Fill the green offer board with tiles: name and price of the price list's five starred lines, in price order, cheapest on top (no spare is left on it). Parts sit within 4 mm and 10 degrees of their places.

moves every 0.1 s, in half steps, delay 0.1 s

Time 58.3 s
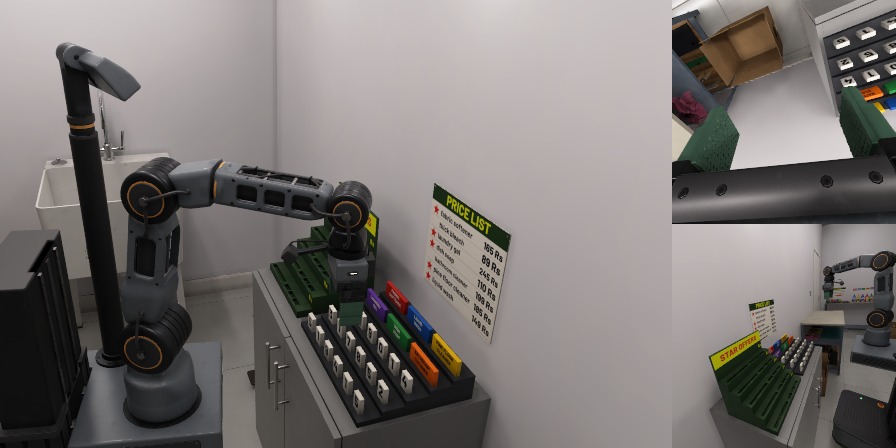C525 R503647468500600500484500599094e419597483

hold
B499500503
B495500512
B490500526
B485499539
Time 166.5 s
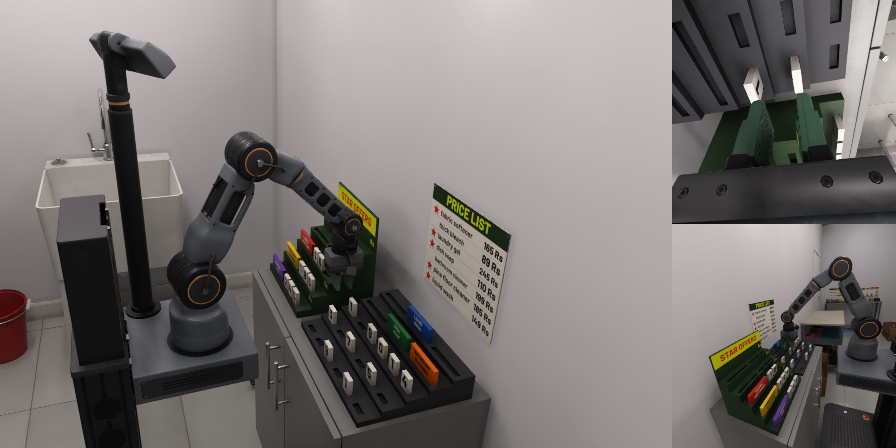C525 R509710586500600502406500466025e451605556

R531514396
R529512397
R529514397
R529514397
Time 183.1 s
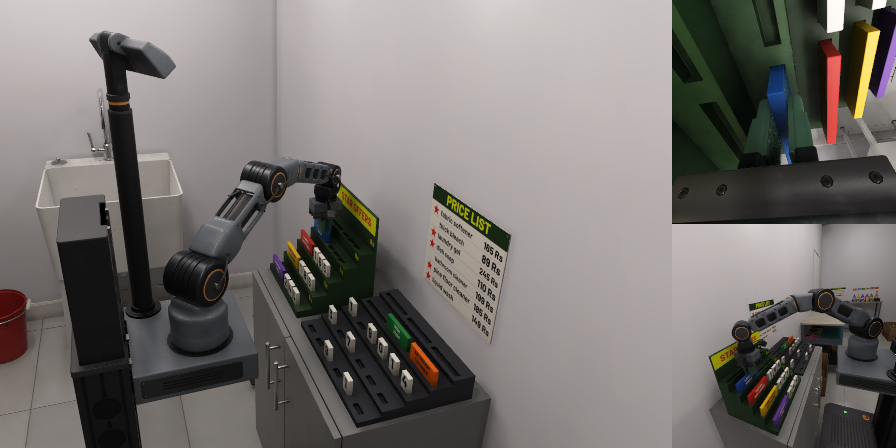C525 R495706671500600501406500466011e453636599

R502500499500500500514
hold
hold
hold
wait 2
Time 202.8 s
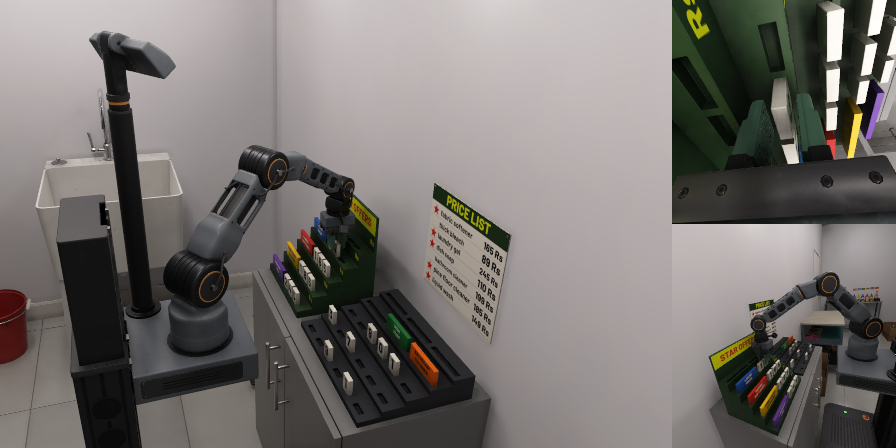C525 R504706645500600501406500466025e455620584

R507458478
R513460454
R520478429
R525500411
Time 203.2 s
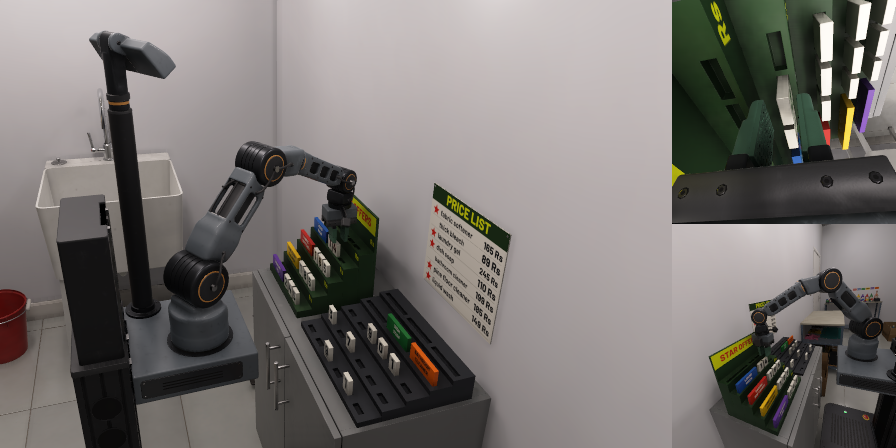C525 R506697638500600501406501466025e453615577

R529516405
R529522405
R529526405
R529526403
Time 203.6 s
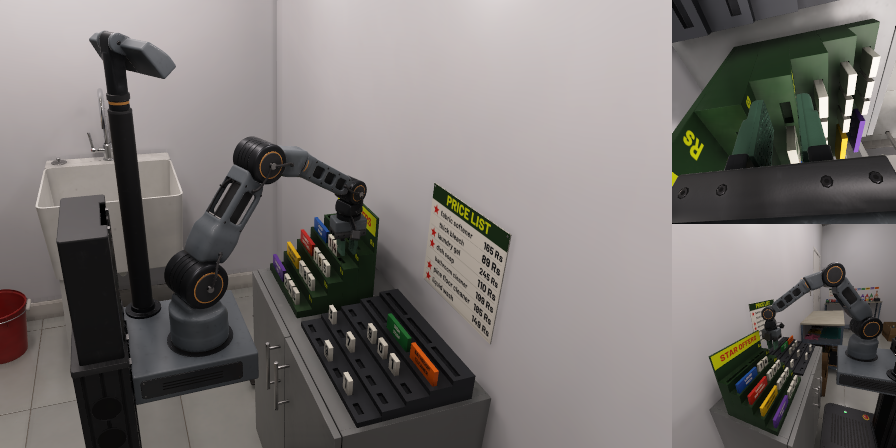C525 R513701617500600501406501466025e454611568

R527524404
R527526404
R529526405
R529526405
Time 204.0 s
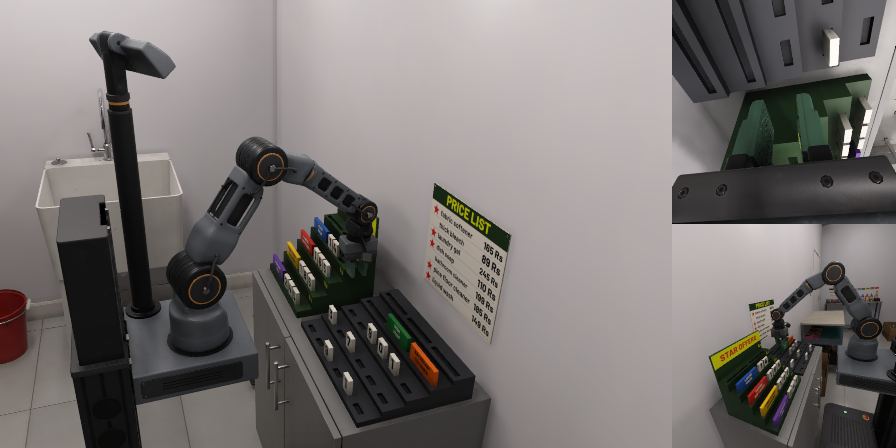C525 R519707596500600501406500466025e457610560

R529528405
R528534408
R525546419
R520556435
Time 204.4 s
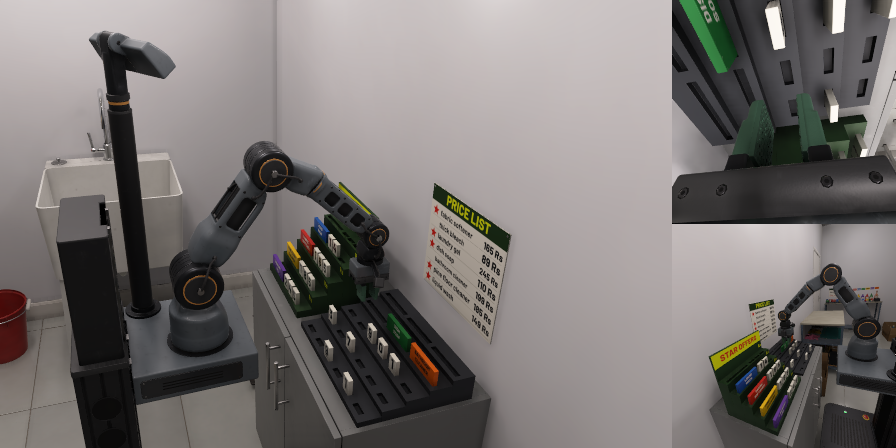C525 R526715574500600501406500466025e463611554

R512552463
R505540485
R500520497
R500506500
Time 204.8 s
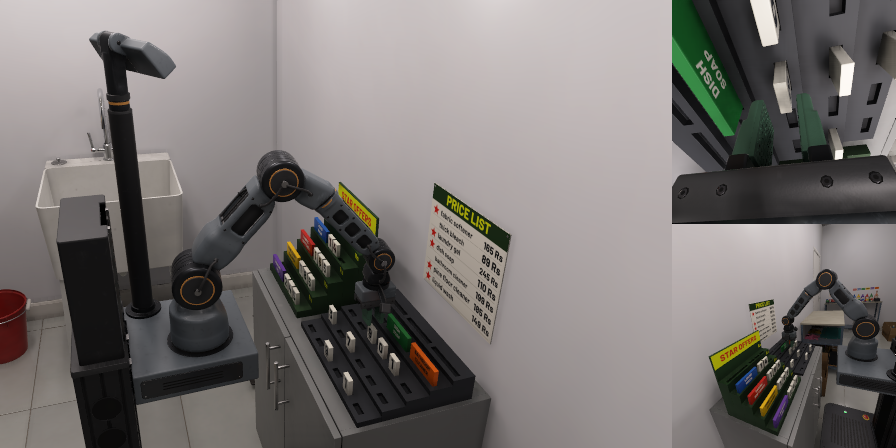C525 R528724569500600501406500466025e468615553

hold
hold
R500514500
R500526500
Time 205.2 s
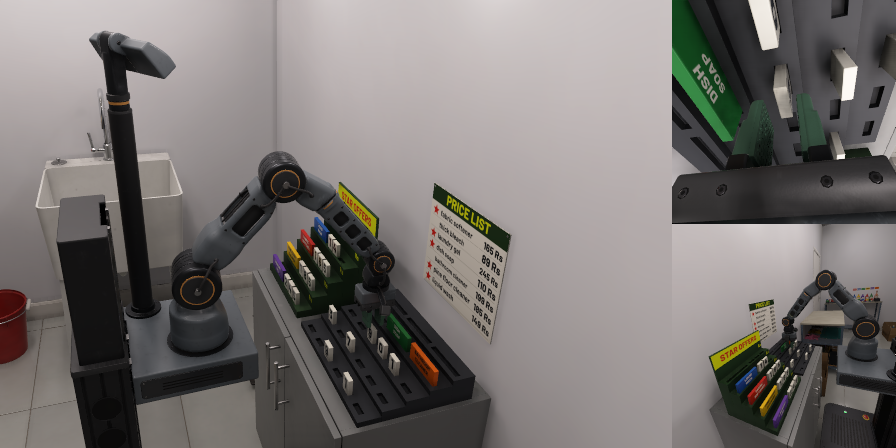C525 R528725569500600501406501466025e469616553

R500530500
R500526500
R500516500
hold
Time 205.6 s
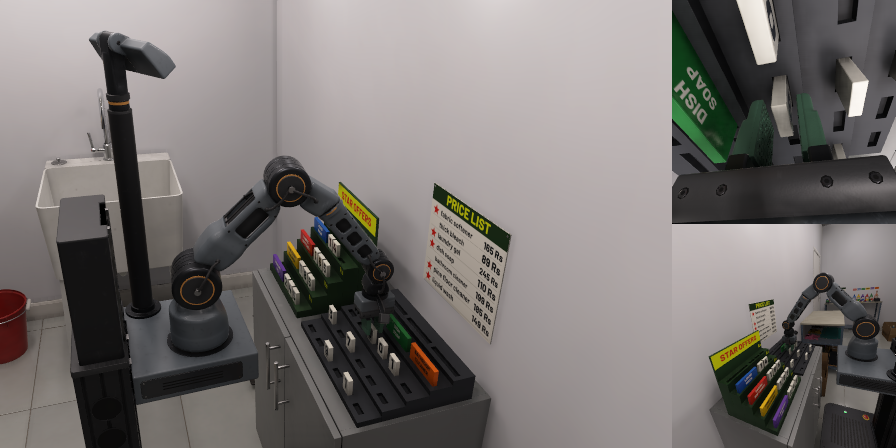C525 R528730569500600501406501466025e471618554

hold
R500500500500500500475
hold
hold
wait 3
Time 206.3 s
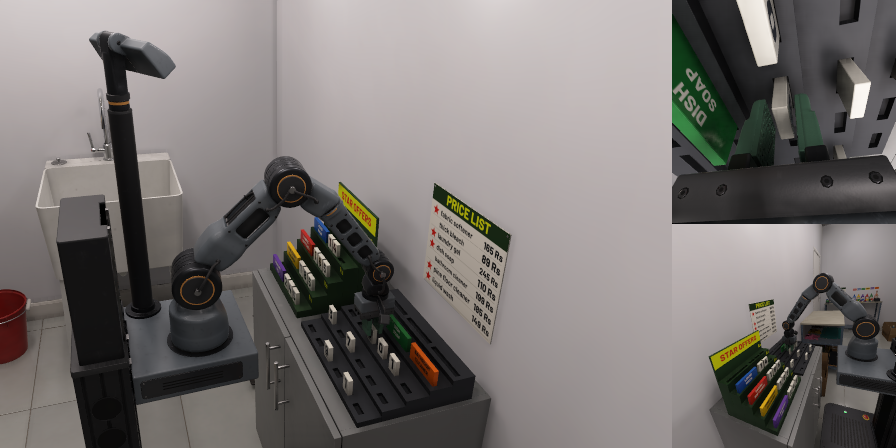C525 R528730569500600501406501466012e471618554

hold
hold
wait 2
R500482500
R498460504
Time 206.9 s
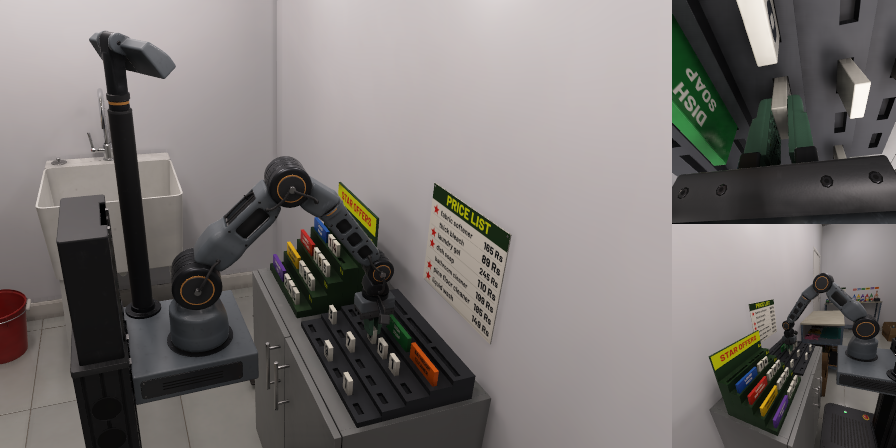C525 R528729569500600501406501466011e471617554

R493440519
R488432540
R480438565
R476448582
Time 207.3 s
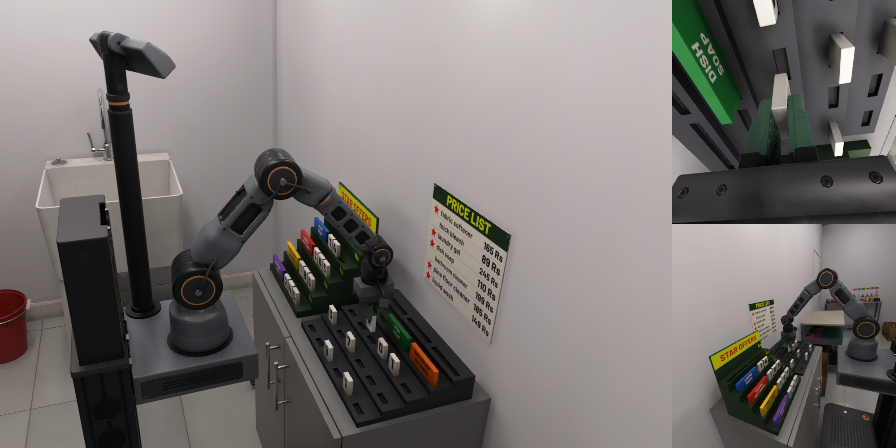C525 R525716577501600501406501466011e463612556

R473454590
R473460593
R473462593
R476462593
